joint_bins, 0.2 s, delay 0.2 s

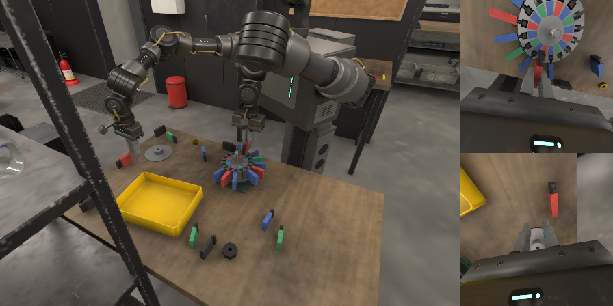R joints 104 11 -128 60 -64 29 -64, 658 -215 70, -1 1 -100, 43 -90 -1, 25. L joints 117 0 -105 139 -60 7 77, 301 53 118, 0 0 -100, 50 -86 0, 11. Torso joints 715. Base. Camera 768 651 641, -43 -67 -60, -83 55 -1

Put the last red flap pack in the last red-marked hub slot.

125 124 124 113 126 135 121 57 128 127 128 128 128 128 128 0 128 128 128 128
